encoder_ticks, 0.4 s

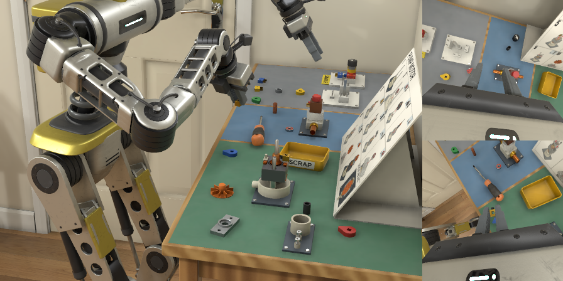R joints 65 13 -71 115 -115 76 12, 333 120 148, 8 57 -82, 99 -14 0, 13. L joints 91 94 -87 119 -110 69 43, 428 443 187, 53 13 -84, 24 -97 0, 44. Torso joints 427. Base. Camera 944 -1324 753, -39 82 -42, 90 43 1
2790,2194,1235,3354,738,2918,2185,13,3089,3115,1057,3403,801,2829,2532,44,427,0,0,2048

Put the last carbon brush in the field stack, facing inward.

2803,2242,1267,3400,681,2969,2348,0,3089,3115,1057,3403,801,2829,2532,44,427,0,0,2048
